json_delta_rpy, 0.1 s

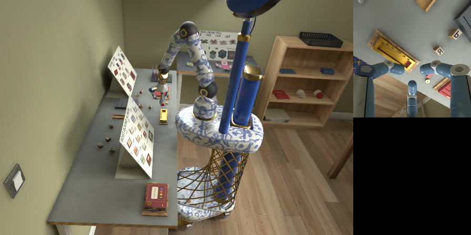R 374 -165 120, 8 -5 -100, 35 -93 7, 32, tips 0 -24 132, 21 12 132, -21 12 133. Base. Camera 67 1292 1060, 10 -80 -59, -98 -17 7

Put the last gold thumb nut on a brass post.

{"arm": {"position": {"x": -3.4, "y": -21.6, "z": -8.9}, "rotation": {"roll": 0.4, "pitch": 0.4, "yaw": 0.8}}}
